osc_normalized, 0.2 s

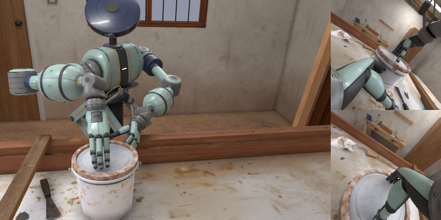R 538 -565 206, 5 3 -100, 71 -71 2, 96, tips 15 -12 123, 21 106 124, 4 106 126, -13 107 122. L 449 -444 143, -38 -85 -35, -91 42 -3, 96, tips 15 12 123, 22 -103 124, 4 -106 125, -13 -107 122. Camera 1117 -1126 719, -50 76 -41, 83 56 4

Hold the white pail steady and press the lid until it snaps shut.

[-0.002, -0.005, -0.035, 0.000, 0.000, 0.000, -1.00, 0.000, 0.000, 0.000, 0.000, 0.000, 0.000, 0.000, 0.000, 0.000, 0.000, 0.000, 0.000, 0.005, -0.007, -0.003, 0.000, 0.000, 0.000, -1.00, 0.000, 0.000, 0.000, -0.003, 0.019, 0.007, 0.000, 0.000, 0.000, 0.000, 0.000, 0.000]
